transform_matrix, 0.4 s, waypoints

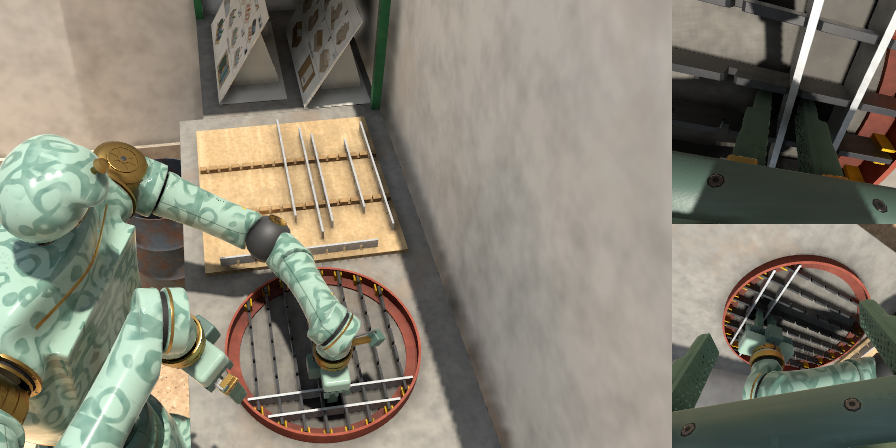R 370 -129 311, 10 26 -96, -89 45 3, 110. L 529 34 21, 0 0 -100, 34 -94 0, 20. Base. Camera 612 -595 1176, -9 67 -74, 98 17 3
right matrix: -0.440 -0.893 0.095 0.370 -0.855 0.449 0.260 -0.129 -0.275 0.033 -0.961 0.311; gripper: 0.110
left matrix: 0.942 0.336 0.001 0.529 0.336 -0.942 0.000 0.034 0.001 0.000 -1.000 0.021; gripper: 0.020
base: 0.000 0.000 0.000

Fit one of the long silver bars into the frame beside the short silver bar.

right matrix: -0.440 -0.893 0.095 0.370 -0.855 0.449 0.261 -0.129 -0.276 0.033 -0.961 0.311
left matrix: 0.942 0.335 0.002 0.527 0.335 -0.942 0.002 0.038 0.003 -0.001 -1.000 0.062
